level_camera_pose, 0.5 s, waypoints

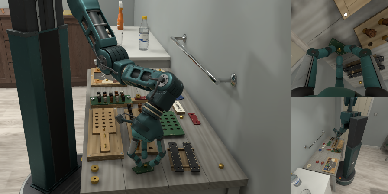R 24 542 690, 0 100 0, 81 0 59, 27, tips 0 -21 152, 19 11 152, -19 11 152. Base. Camera 576, 2 43 90, 100 -5 0
R506635422500600500581500559027t500500500i500500500m500500500 B500500500

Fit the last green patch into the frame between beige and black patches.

R506639422500600500580500559012t500509500i493496500m507496500
